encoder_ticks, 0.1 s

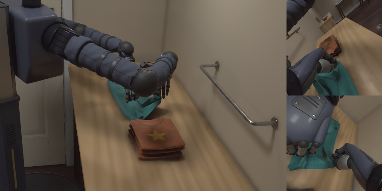R joints 58 74 -67 108 93 -59 -30, 469 -315 90, -6 -12 -99, 53 84 -13, 0, tips 13 57 117, 22 51 124, 3 58 127, -13 48 122, -28 51 109. L joints 68 -7 -86 80 92 -53 -34, 346 -258 91, -7 -12 -99, 38 91 -14, 0, tips 14 -50 123, 22 -54 127, 4 -46 124, -13 -51 122, -27 -52 109. Torso joints 661. Camera -617 -1355 864, 62 64 -46, 75 -66 7
2704,2885,1288,3272,3104,1380,1711,0,13,57,117,22,51,124,3,58,127,-13,48,122,-28,51,109,2826,1967,1069,2960,3093,1440,1660,0,14,-50,123,22,-54,127,4,-46,124,-13,-51,122,-27,-52,109,661

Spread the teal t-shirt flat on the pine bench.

2727,2866,1290,3274,3087,1344,1742,0,20,79,102,20,33,114,5,41,118,-13,48,122,-28,51,109,2838,1988,1073,2979,3118,1445,1653,0,14,-43,124,22,-51,126,4,-50,126,-13,-51,122,-27,-52,110,660
